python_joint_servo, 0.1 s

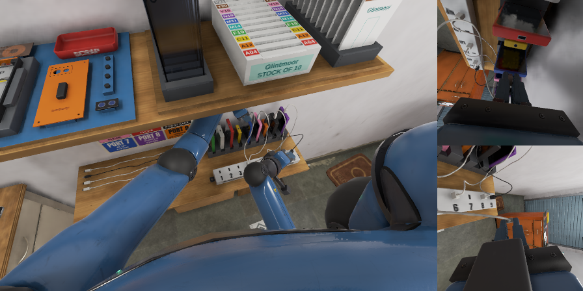R joints -8 -24 132 -57 -88 -16, 345 -367 194, 31 -81 -50, 9 -50 86, 15. L joints -38 51 43 23 -76 -53, 573 -283 193, 1 -50 -87, 100 1 1, 11. Torso joints 819. Base. Camera 94 -19 839, 50 -14 -86, -27 -96 0
right.servo_j([-0.144, -0.421, 2.297, -1.003, -1.544, -0.275])
right.gripper.move(0.015)
left.servo_j([-0.667, 0.899, 0.757, 0.409, -1.327, -0.930])
left.gripper.move(0.011)
torso.move(0.819)
base.move(0.000, 0.000, 0.000)

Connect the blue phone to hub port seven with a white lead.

right.servo_j([-0.138, -0.416, 2.293, -1.000, -1.542, -0.279])
right.gripper.move(0.000)
left.servo_j([-0.667, 0.910, 0.701, 0.410, -1.294, -0.945])
left.gripper.move(0.000)
